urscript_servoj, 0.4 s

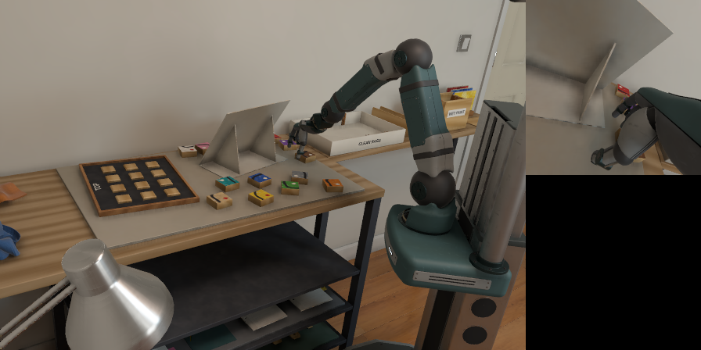R joints 52 20 116 -1 17, 434 -434 64, 24 -2 -97, 42 -90 13, 45, tips 15 6 124, 15 87 126, 6 43 74. Torso joints 488. Base. Camera 423 1245 708, 6 -91 -41, -99 -10 8
servoj([0.9005, 0.3501, 2.0208, -0.0256, 0.2893])
rq_move(136)
set_thumb([0.015, 0.006, 0.124])
set_index([0.015, 0.087, 0.126])
set_middle([0.006, 0.043, 0.074])
set_torso([0.488])
set_base([0.000, 0.000, 0.0000])

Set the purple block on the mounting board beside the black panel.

servoj([0.9827, 0.5838, 1.6313, 0.1284, 0.1670])
rq_move(137)
set_thumb([0.015, 0.005, 0.124])
set_index([0.015, 0.088, 0.126])
set_base([0.000, 0.000, 0.0003])
